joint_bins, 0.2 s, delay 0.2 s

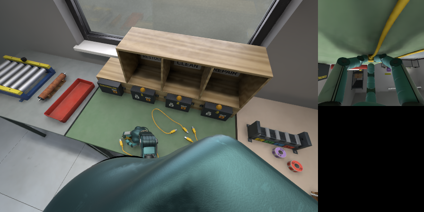R joints 39 -15 116 15 -63 -125, 397 -91 20, 59 46 -67, -27 89 37, 16, tips 0 -17 152, 14 8 153, -14 8 152. Torso joints 706. Base. Head -43 57. Camera 80 -48 768, 39 -37 -84, -69 -73 0

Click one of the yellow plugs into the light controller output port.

128 128 128 128 128 128 26 128 128 128 128 128 128 130 127 128 128 128 128 128 128 128
